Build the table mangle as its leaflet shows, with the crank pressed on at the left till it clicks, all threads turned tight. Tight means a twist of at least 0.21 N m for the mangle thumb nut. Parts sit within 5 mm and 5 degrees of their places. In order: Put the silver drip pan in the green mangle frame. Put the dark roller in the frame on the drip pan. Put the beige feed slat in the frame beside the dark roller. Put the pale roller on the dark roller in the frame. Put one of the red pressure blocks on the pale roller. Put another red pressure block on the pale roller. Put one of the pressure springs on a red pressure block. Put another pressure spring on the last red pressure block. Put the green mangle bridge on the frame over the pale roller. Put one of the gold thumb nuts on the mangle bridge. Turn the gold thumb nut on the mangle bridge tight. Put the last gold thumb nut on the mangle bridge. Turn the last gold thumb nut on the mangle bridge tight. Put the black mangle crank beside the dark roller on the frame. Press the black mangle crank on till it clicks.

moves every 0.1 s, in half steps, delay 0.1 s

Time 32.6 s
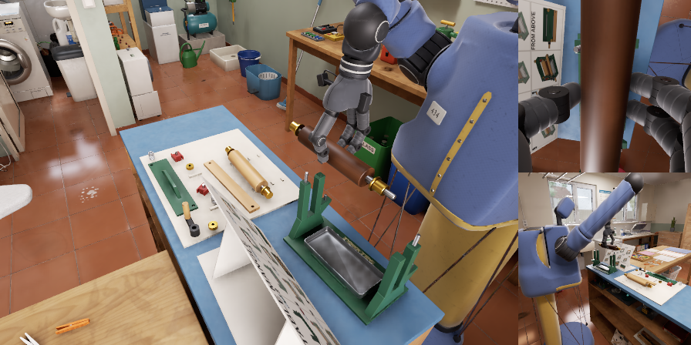C538 R544602399494600497583506556041t500467676i515531678m485531678e527488505

R546518409503498495500e496512396
R536548428502496493500e482530410
R523572451e469544431
R511574479499498496500e467546457
R505558495e474536477
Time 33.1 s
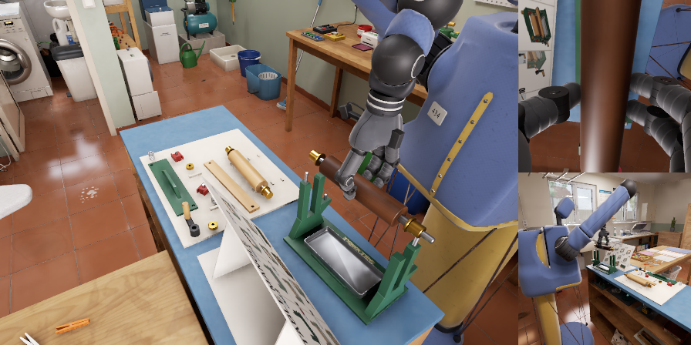C538 R554611379499600500582501558041t500467676i515531678m485531678e525492479

R502530501e484522494
Re492510502
hold
hold
R500506500
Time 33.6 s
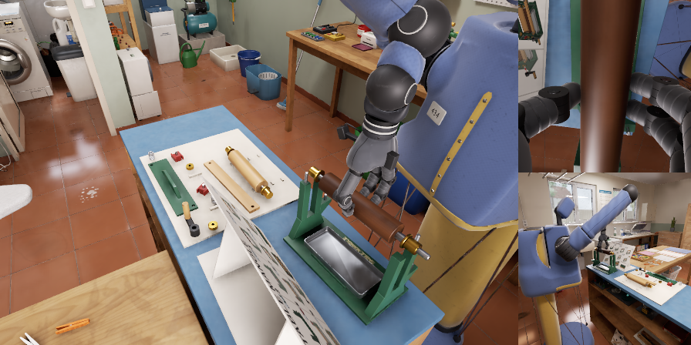C538 R554620378500600500582500558041t500467676i515531678m485531678e521496476

R498514500498502499500
R498518500
R500518500
R504520499
R505524497
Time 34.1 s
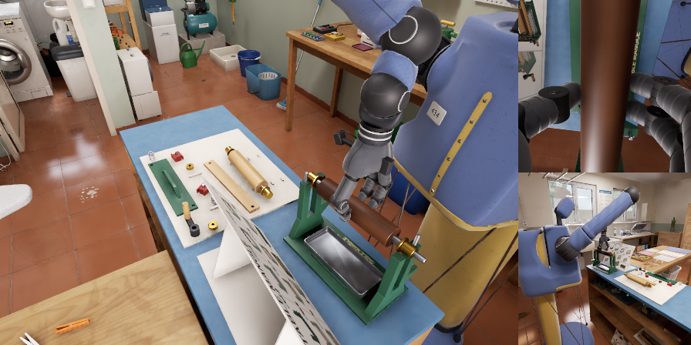C538 R554624378501600499582500557041t500467676i515531678m485531678e519500476

R503538497e489522482
R501554498e484530477
R502562500e480538476
R502562500e478542477
R504560499e480540476
